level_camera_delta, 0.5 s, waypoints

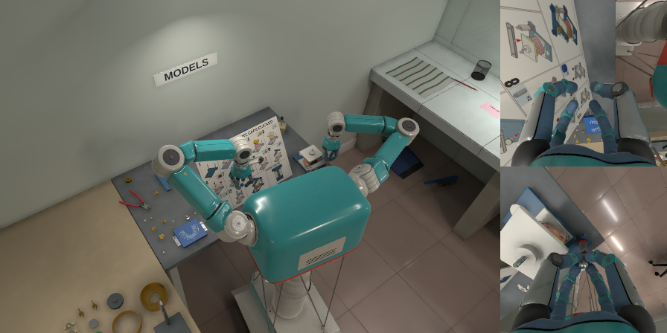R 383 1382 1229, 1 100 0, 61 -1 -79, 14, tips 0 -13 124, 13 0 124, 0 14 124, -15 0 124. L -17 1323 1022, 0 100 0, 94 0 -35, 30, tips 0 22 123, 21 0 123, 0 -21 123, -21 0 123. Base. Camera 1474, 1 77 64, 100 -2 0

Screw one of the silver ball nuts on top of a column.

R500502500500523500486t500524483i467500473m500466472r535500472 L499501500500500500500t500499500i500500500m500500500r500500500 B500500500
